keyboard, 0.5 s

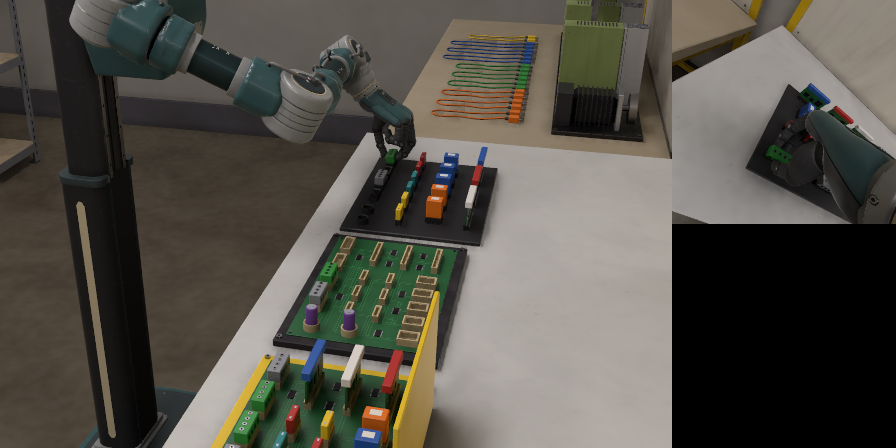R 119 661 1693, 0 100 0, 97 0 -26, 17, tips 15 28 124, 24 60 126, 6 59 126, -10 40 66, -22 39 60. Base. Camera 697, 0 44 90, 100 0 0

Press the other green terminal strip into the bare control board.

> a4 r47 s16 x16 thumb 1 16 -5 index -2 -10 -3 middle -1 -5 -3 ring 0 -1 -5 little 1 1 -4
